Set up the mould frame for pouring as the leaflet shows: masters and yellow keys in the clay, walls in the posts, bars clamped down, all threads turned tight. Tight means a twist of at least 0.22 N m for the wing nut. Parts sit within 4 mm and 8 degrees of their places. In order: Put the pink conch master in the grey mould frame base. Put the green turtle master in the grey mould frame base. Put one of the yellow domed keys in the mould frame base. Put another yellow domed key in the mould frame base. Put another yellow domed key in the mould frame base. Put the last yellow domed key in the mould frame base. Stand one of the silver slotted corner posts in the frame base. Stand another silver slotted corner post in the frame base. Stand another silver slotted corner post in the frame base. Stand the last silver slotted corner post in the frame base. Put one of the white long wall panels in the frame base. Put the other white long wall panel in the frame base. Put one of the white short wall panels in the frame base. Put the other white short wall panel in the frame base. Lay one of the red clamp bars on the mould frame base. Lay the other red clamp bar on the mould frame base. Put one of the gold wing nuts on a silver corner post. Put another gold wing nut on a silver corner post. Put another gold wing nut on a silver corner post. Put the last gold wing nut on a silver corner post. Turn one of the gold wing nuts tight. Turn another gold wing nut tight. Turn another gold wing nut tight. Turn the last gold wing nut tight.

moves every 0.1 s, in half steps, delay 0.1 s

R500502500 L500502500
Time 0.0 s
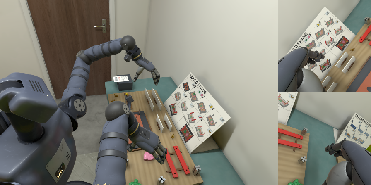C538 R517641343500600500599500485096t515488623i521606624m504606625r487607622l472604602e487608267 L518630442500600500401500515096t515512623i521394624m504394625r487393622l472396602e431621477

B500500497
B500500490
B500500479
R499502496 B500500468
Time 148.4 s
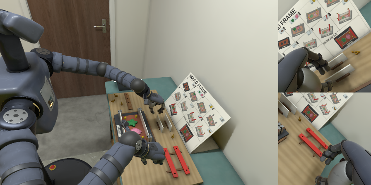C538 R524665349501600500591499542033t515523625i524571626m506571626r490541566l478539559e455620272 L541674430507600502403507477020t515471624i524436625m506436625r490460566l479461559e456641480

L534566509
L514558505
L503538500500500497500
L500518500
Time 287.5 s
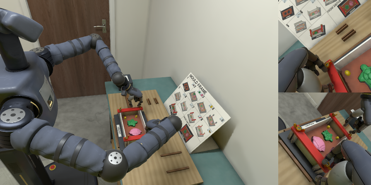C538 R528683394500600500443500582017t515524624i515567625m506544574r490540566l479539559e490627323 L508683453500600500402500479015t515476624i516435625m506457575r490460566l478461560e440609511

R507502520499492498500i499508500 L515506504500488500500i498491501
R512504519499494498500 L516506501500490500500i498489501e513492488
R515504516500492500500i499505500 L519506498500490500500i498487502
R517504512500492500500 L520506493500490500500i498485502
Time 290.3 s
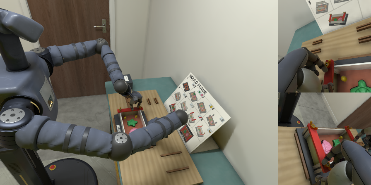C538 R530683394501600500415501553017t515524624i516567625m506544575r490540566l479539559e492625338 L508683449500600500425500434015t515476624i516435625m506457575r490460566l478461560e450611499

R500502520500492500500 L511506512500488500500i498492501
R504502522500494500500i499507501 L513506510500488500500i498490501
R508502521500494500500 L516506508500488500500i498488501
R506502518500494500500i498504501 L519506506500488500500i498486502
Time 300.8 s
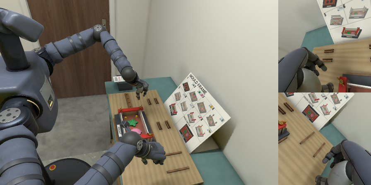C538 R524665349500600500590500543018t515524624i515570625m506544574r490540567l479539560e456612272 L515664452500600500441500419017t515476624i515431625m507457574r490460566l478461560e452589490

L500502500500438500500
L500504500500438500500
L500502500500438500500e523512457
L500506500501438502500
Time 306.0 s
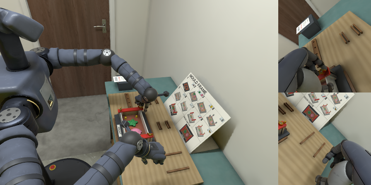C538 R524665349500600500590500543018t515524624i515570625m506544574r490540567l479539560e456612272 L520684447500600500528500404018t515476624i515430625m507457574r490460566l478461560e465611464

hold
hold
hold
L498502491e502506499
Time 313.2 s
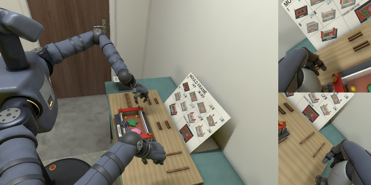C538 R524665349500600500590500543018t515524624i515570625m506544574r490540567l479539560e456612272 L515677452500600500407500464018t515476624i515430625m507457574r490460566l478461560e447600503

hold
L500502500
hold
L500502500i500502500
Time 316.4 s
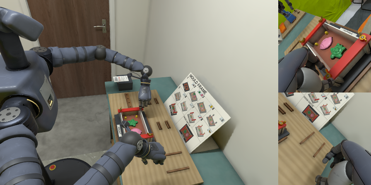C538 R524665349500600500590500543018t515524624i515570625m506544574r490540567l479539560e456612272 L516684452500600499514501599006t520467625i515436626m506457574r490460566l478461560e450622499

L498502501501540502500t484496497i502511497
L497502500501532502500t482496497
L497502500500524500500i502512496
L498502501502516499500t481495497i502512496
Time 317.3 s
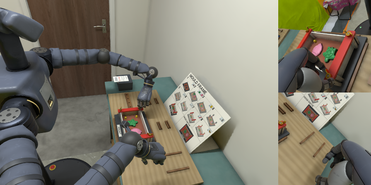C538 R525665349500600500590500543018t515524624i515570625m506544574r490540567l479539560e456612272 L516684452500600500538500593006t521467624i515436626m506457574r490460566l479461559e455623491

R497470502t500486500i500514500 L498502501500458500500t493511501i500492500e474492545
R491448512 L497502502500436500500t494520501i500482500l500500501
R484430525t500493500 L500500503500426500500t496521500i500480500m500500501r500500501
R469440546e521474514 L500492500497442500500t499515499e466480548
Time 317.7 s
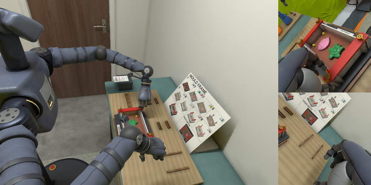C538 R523654352500600500590499543038t515510624i515584625m506544574r490540567l479539560e456610273 L516684452500600501496499600031t515485625i515421626m506457574r490460566l479461560e447622503

R454464565 L500476500497474500500t500506499
R452502566 L500464500
R462538556 L498458501500500500500
R477552535 L494454505
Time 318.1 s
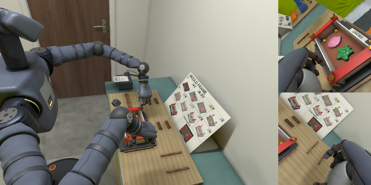C538 R514653365500600500590500543040t515509624i515584625m506544574r490540567l479539560e463608278 L516677452500600500485500599039t515491624i515416626m506457575r490460566l479461560e444617507

R489548516 L487448510
R497532502 L472448519500500500500
L453450531500498500500e456466541
L435460547500498500500e437470553
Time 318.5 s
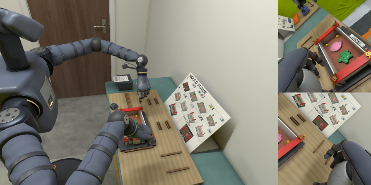C538 R512660367500600500590500543040t515509624i515584625m506544574r490540567l479539560e464610279 L510665456500600500484500599039t515491624i515416626m506457575r490460566l479461560e438611513

R498502501 L421474558500496500500e419480559
Re501496502 L416486561e415490554
L421488558498498501500
L435492547
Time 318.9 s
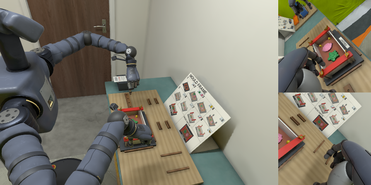C538 R512659367500600500590500543040t515509624i515584625m506544574r490540567l479539560e464609279 L493660469501600500482500598039t515491624i515416626m506457575r490460566l479461560e420609525

L453496533500498503500
L473498518
hold
hold
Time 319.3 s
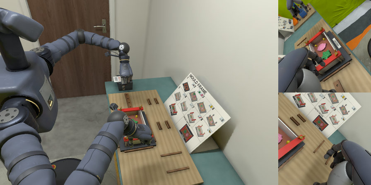C538 R512660367500600500590500543040t515509624i515584625m506544574r490540567l479539560e464609279 L486660473500600500481500598039t515491624i515416626m506457575r490460566l479461560e412609528

hold
hold
hold
hold
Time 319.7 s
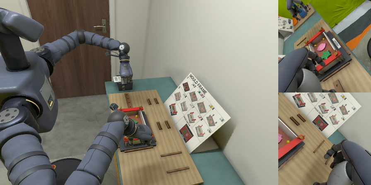C538 R512660367500600500590500543040t515509624i515584625m506544574r490540567l479539560e464609279 L486660473500600500481500598039t515491624i515416626m506457575r490460566l479461560e413609528

hold
hold
hold
hold
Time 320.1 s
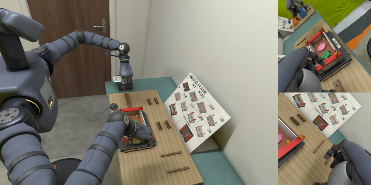C538 R512660367500600500590500543040t515509624i515584625m506544574r490540567l479539560e464609279 L486660473500600500481500598039t515491624i515416626m506457575r490460566l479461560e413609528

hold
hold
hold
hold
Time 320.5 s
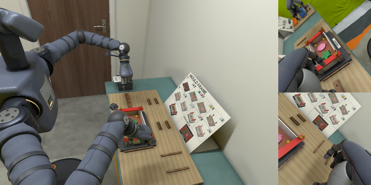C538 R512660367500600500590500543040t515509624i515584625m506544574r490540567l479539560e464609279 L486660473500600500481500598039t515491624i515416626m506457575r490460566l479461560e413609528

done
